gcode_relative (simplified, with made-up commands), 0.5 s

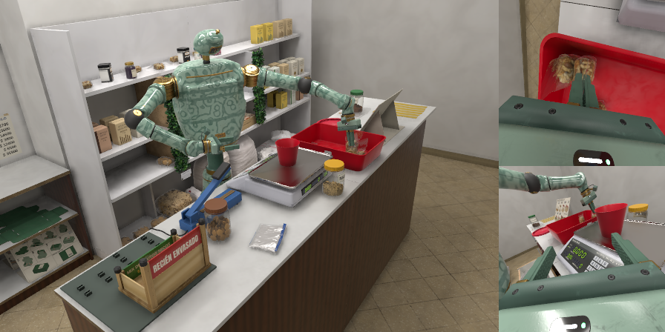R 380 -5 207, 10 99 -4, 100 -10 1, 100. L 524 582 131, 30 0 -95, -85 -46 -27, 2. Base. Camera 2045 -571 942, -84 32 -44, 38 92 -5

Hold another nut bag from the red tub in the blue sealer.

T2 G91 G1 X-24.6 Y-12.2 Z93.6 A-2.8 B5.7 C0.0 S0.1
